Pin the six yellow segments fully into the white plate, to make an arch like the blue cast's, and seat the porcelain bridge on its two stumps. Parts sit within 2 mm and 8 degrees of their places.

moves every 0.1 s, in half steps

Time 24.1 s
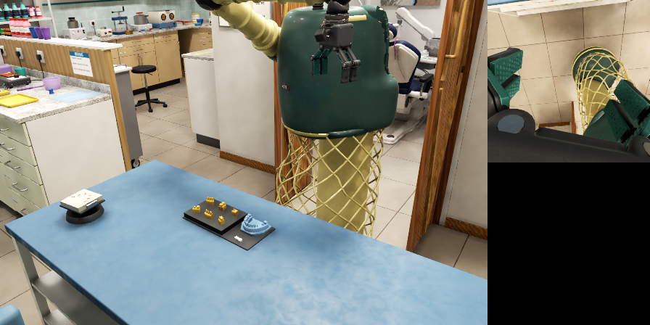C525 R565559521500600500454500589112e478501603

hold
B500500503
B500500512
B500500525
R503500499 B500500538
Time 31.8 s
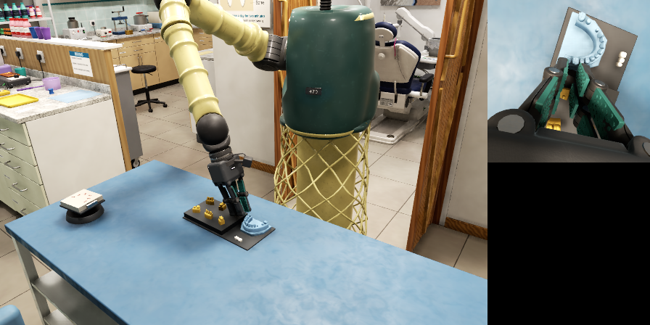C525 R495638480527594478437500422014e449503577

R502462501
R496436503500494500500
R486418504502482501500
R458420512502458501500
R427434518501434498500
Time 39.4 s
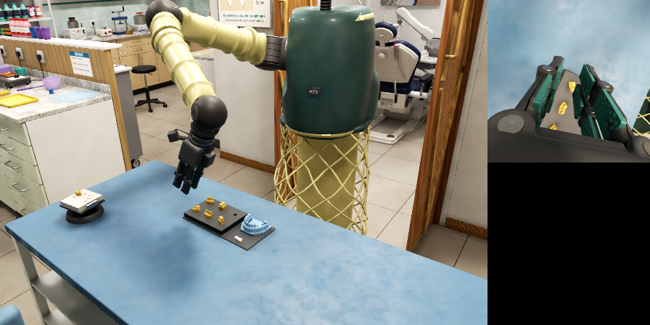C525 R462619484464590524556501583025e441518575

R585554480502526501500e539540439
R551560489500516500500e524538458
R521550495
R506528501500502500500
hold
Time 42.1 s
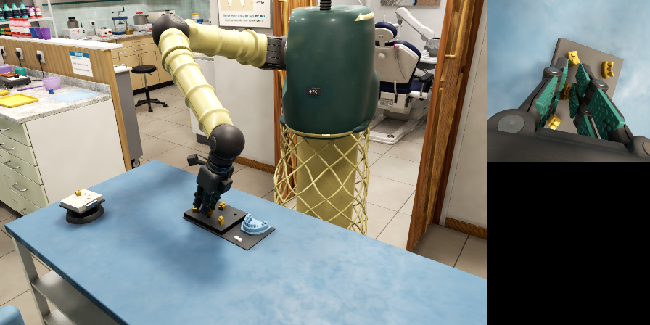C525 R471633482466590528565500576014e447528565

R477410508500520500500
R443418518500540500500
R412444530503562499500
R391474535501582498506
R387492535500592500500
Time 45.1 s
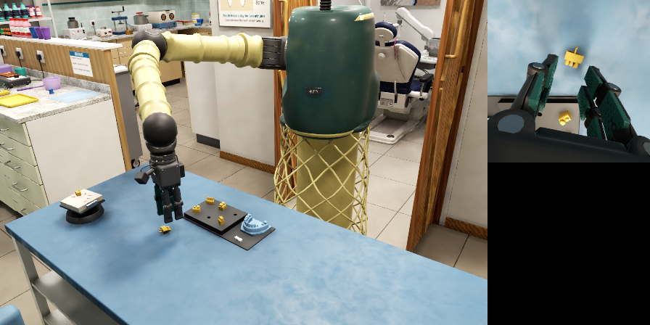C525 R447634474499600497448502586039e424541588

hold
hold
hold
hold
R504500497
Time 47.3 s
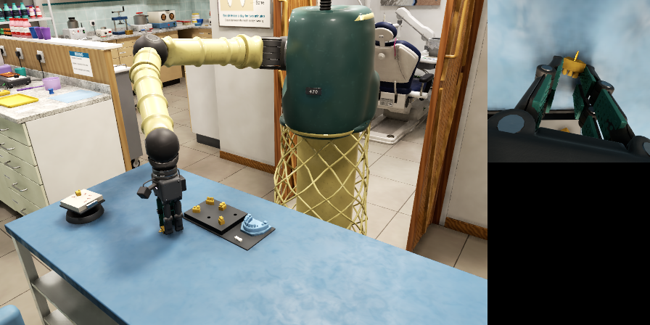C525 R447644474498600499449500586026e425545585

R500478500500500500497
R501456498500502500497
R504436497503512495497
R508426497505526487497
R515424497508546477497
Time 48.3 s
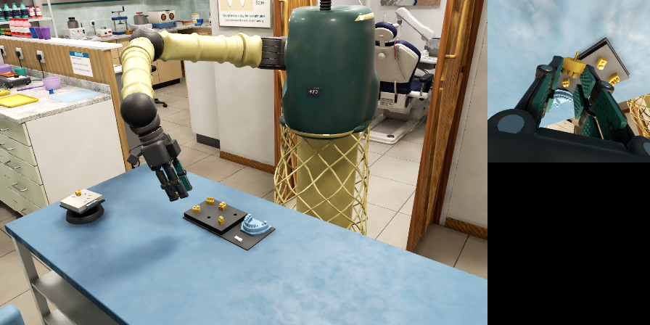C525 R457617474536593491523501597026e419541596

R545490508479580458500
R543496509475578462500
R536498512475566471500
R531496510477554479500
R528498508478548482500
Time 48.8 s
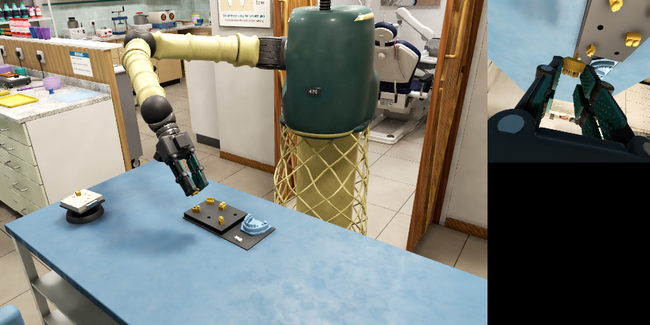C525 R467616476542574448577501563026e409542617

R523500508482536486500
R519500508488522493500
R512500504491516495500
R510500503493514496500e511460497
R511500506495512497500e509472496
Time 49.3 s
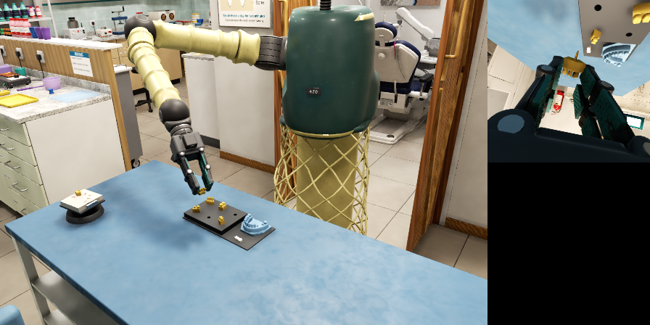C525 R471616477533564430590500543026e411531620

R512502507495512497500e502492501
R513500505495512497500e494514506
R517502502495512497500e485546512
R512500502492514498500e479568518
R510502503492514498500e480572521
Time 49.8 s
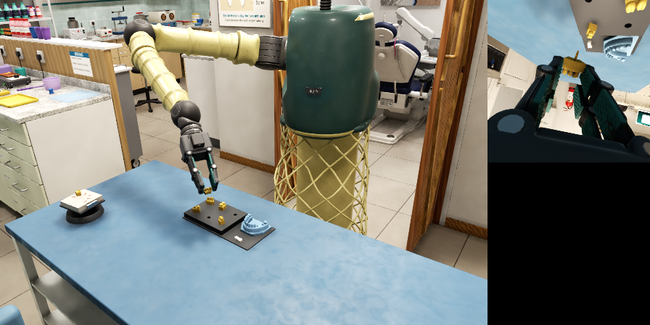C525 R474616478526559423595501532026e408537622

R508500502492514498500e484564517
R512502504490518497500e487566516
R518502505486526497500e491576509
R525504509483532498500e493576501
R528502508480534499500e501562485
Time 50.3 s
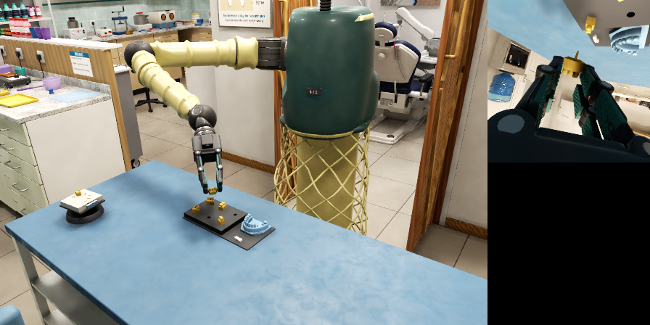C525 R477617480510550414599500512026e405555624

R528504506479534500500e505548469
R535512507478540502500
R542510506474548507500e526570421
R549522510471552507500e541580397
R547532509472552510500
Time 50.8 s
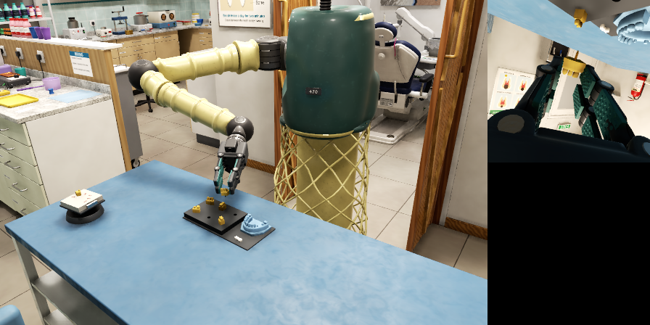C525 R486619482474529408596500473026e411572608

R544546507473552513500
R533556506481538510500
R517554502493518505500
R504538502
R502516501
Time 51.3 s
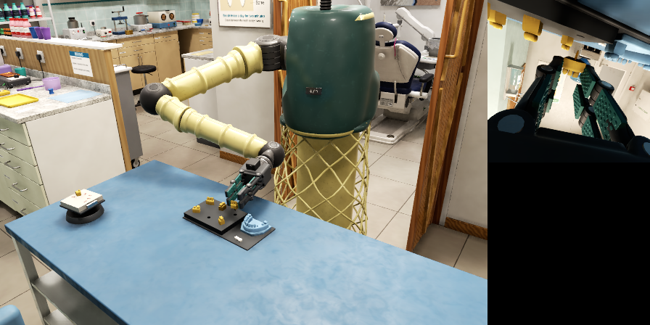C525 R492631484449515415586500449026e423587591

R503504499
hold
hold
R498500504
R499502502
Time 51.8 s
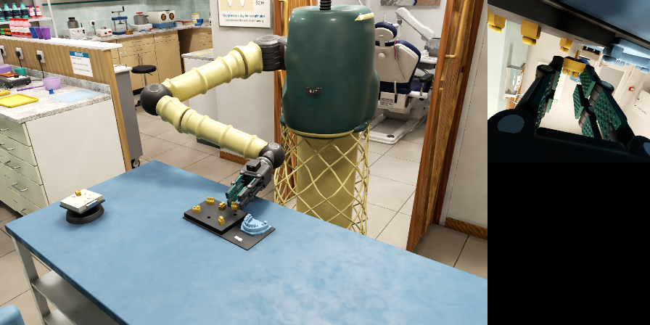C525 R493631484449515415586500449026e423588591

R497510501499502502500
R496516503
R497518501
R500516500
R502514501
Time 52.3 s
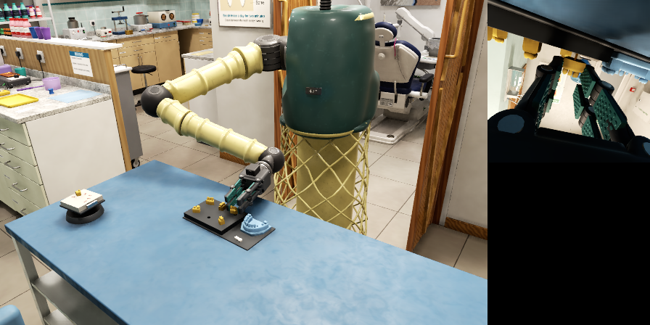C525 R492635484448514416585500448026e423590591

R500512500
R500506500
R500502500
R500502500
hold
hold
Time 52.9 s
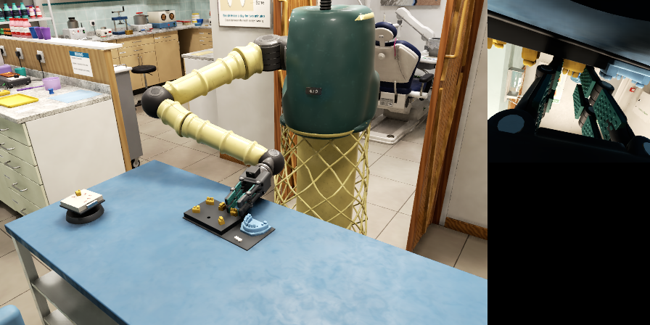C525 R492637484448514415585500448026e423590591

R500502500501500498509
hold
hold
hold
R502494501
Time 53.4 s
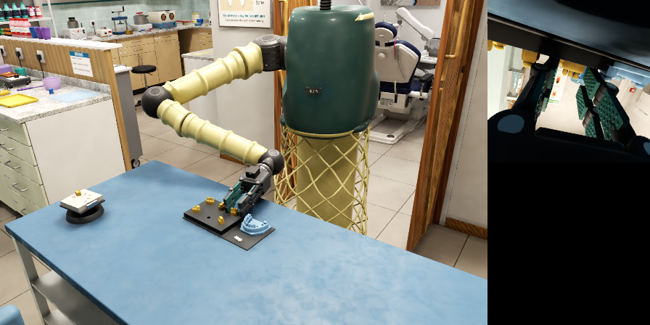C525 R492637484449515415585500448035e423590591

R502478501
R500462500502502501500
R501452498506506497500
R500450496512514490490
R499458493523526483500
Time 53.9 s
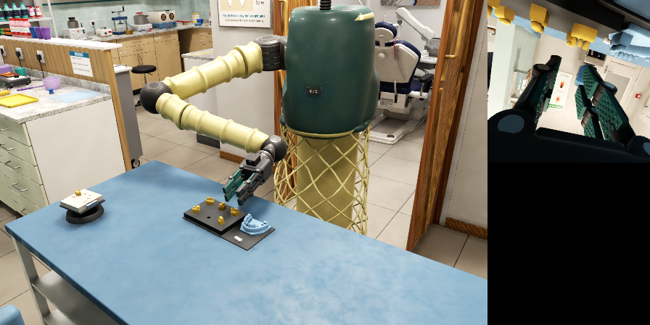C525 R492626484443523421581500442025e423586589

R498466490532538474500
R499472488537546465500
R498474490535548460500
R498478495533548454500e533494454
R496480495530548452500e524460458
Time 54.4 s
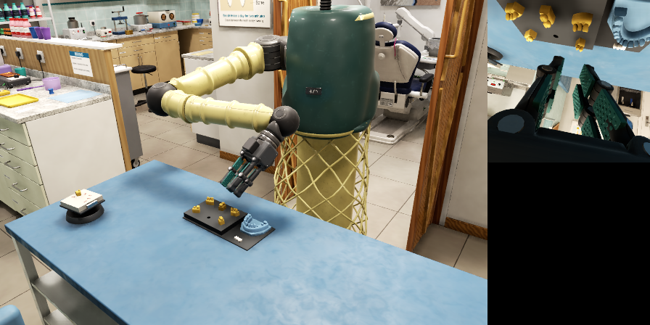C525 R491620482435565461551499414025e432584577

R497480494524550450500e515438467
R498482495521550448500e506432480
R502486496515548447500e500436491
R505490496508548446500e490442506
R506498497505550444500e485452515
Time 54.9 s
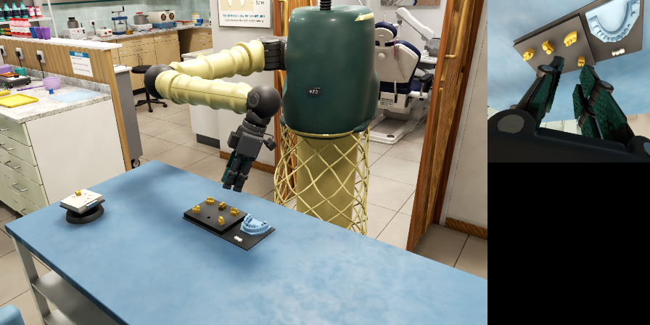C525 R491616480465594496508499400025e433568573

R509504496500550444500e475482530
R509510496494548443500e470528540
R507520499490548443500
R504524500483548446500
R507532504482546452500
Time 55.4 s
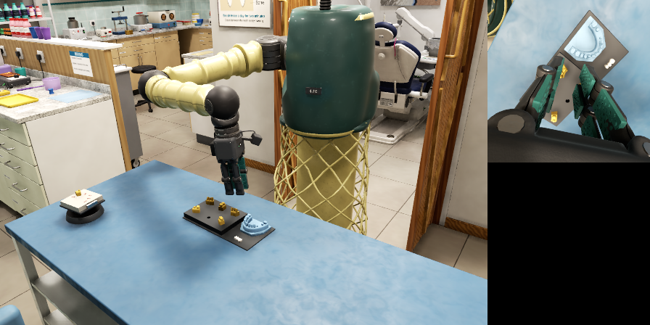C525 R493621480514599494464499407025e425574584

R507532504483538459500
R505534503485526469500
R502540501491514484500
R500540500e497528514
R503524499e503522504
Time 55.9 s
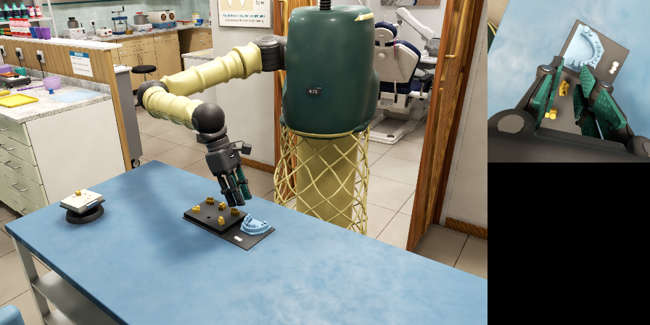C525 R494630481529594482449500414025e419585595

R503508499e502510501
hold
hold
hold
R497506501500498500500
R493512501
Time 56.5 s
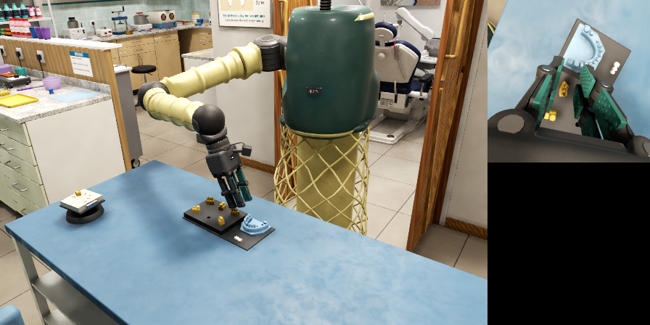C525 R494631481530594482449500414025e420587596

R495520502500498500500
R498526499
R500526500
R500522500
R501514503
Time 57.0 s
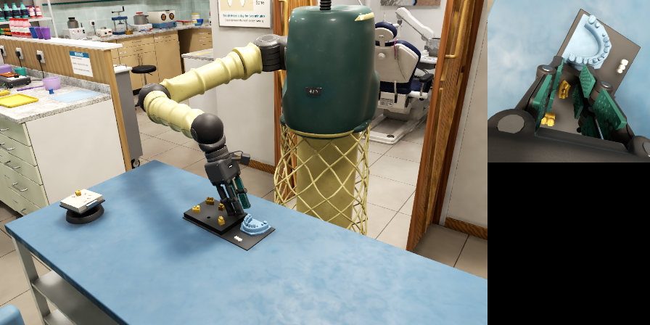C525 R493637481530594483450500413025e420589597

R501506503500500500486
hold
hold
R501500498
R501496498
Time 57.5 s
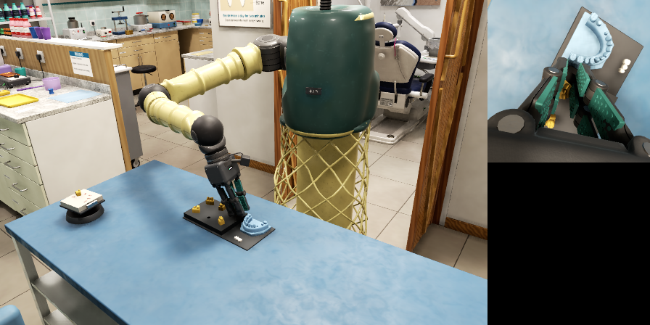C525 R493638481530594483450500413015e420589597

R500480500
R499458502
R492428503e494470499
R478410504500498500500e491466504
R443418513502492501500e483462520
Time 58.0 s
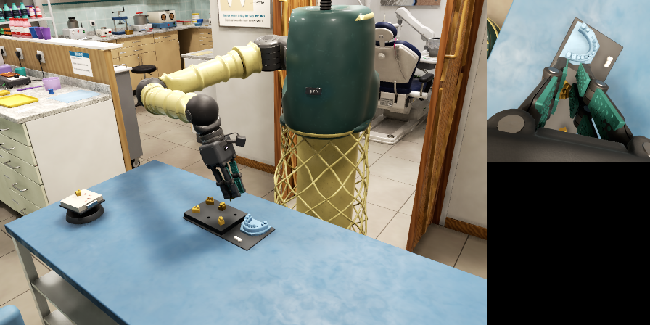C525 R489622482530594483451500413015e418583597

R409442522502490501500e475468539
R387470526500488500500e473482551
R381490528500484500500e476494553
R379500529500482500500e479498552
R379500529500482500500e482496547
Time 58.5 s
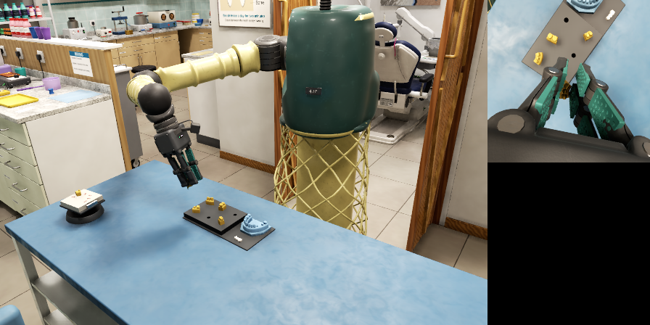C525 R458616488532594487464500407015e411579610

R377500532501480503500e485492537
R375500531501480503500e488490532
R379500529501480503500e490492527
R379500529501480503500e493492517
R379500529501482503500
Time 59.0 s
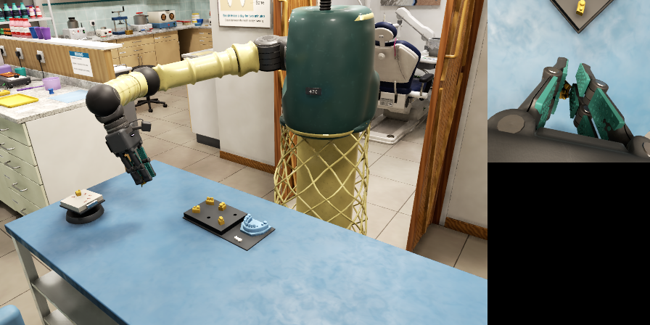C525 R424616496534594494482500402015e408577618

R376498529499482502500
R378498530499482502500
R380500530501486503500e500492496
R387504526501488503500e503494490
R398508523501490503500e504492484
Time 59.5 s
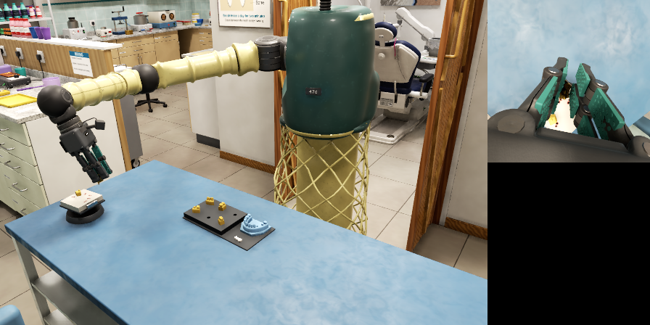C525 R391617503535594499496500400015e407574619

R424510516e504494484
R452514509501498503500e504498488
R479510505e502500496
R496502500e501500498
Re502504501
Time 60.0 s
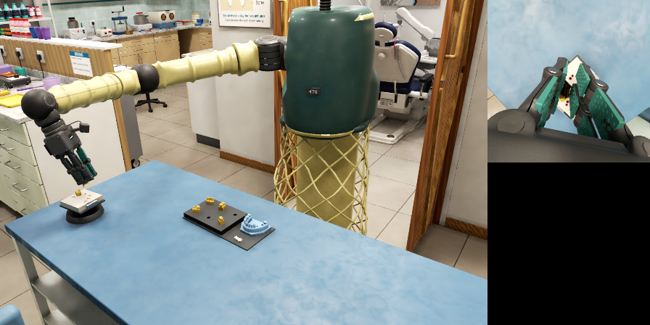C525 R382619505534594500498500400015e408574616

hold
R503500499
hold
hold
R502500501
R500504500502498501500
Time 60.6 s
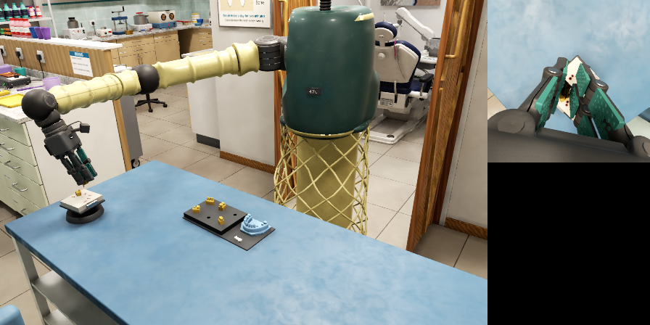C525 R382620505534594500498501400015e408574616

R499512502
R500520500
R500522500
R500518500
R500512500
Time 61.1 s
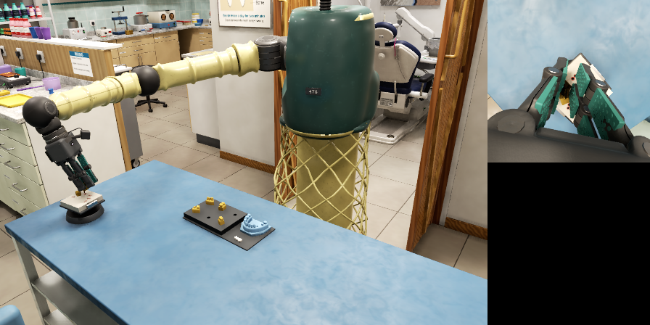C525 R381625505534594501499501400015e409576615

R503510499
R503510499
R502510501
R502512501
R502514501
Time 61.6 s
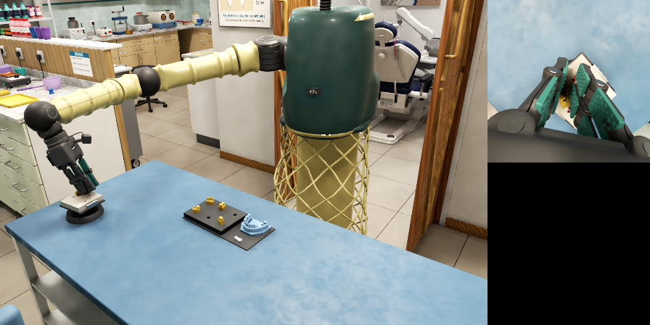C525 R381628505534594501499501400015e409577616

R500510500
hold
hold
R500504500500500500514
R500504500500500500506
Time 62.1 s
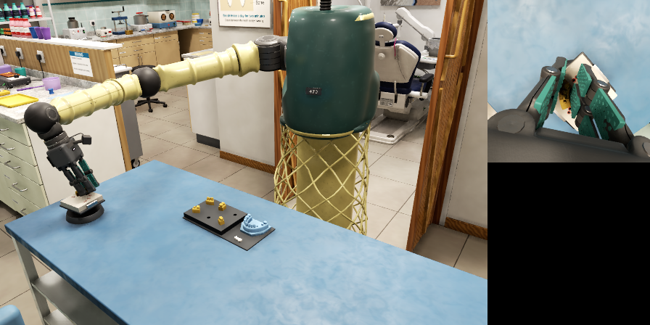C525 R381629505534594501499501400026e409577615

hold
hold
hold
hold
R503490499
R504472497
